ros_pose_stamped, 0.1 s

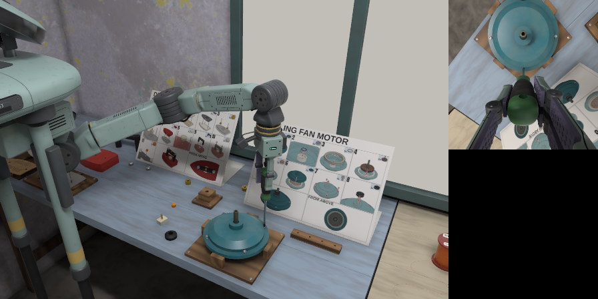R 433 -583 999, 0 0 -100, 73 69 0, 31. Base. Camera -385 -944 1569, 76 46 -47, 51 -86 -2
pose: {position: {x: 0.4331, y: -0.5830, z: 0.9991}, orientation: {x: 0.395, y: 0.919, z: 0.001, w: 0.002}}
gripper: {position: 0.0308}
base: {forward: 0.0000, left: 0.0000, turn_left: 0.000}

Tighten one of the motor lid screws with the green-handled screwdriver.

pose: {position: {x: 0.4332, y: -0.5830, z: 1.0041}, orientation: {x: 0.297, y: 0.955, z: 0.001, w: 0.002}}
gripper: {position: 0.0219}
